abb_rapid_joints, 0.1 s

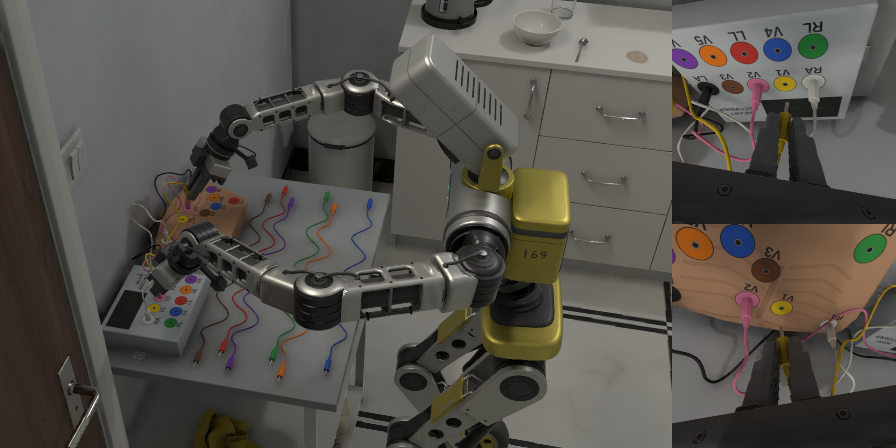R joints 95 22 -101 54 95 -52 1, 693 -131 126, 50 24 -83, -51 86 -6, 11. L joints 96 30 -102 65 87 -53 15, 677 176 122, 53 -16 -83, 39 92 7, 11. Torso joints 362. Base. Camera 135 1433 1436, 11 -75 -65, -99 -15 1
T_ROB_R: MoveAbsJ [95.2,21.5,-100.6,53.7,94.9,-52.4,0.9], vmax, fine, tool0;
T_ROB_R: g_MoveTo 10.5;
T_ROB_L: MoveAbsJ [96.3,29.8,-102.0,64.8,86.6,-52.6,14.6], vmax, fine, tool0;
T_ROB_L: g_MoveTo 10.5;
Set_torso [362.1];
Set_base [0.0,0.0,0.0];

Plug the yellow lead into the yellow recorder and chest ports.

T_ROB_R: MoveAbsJ [90.9,21.1,-99.7,52.2,93.0,-44.9,3.6], vmax, fine, tool0;
T_ROB_R: g_MoveTo 0.4;
T_ROB_L: MoveAbsJ [92.6,30.1,-102.0,64.8,82.2,-45.1,21.4], vmax, fine, tool0;
T_ROB_L: g_MoveTo 0.1;
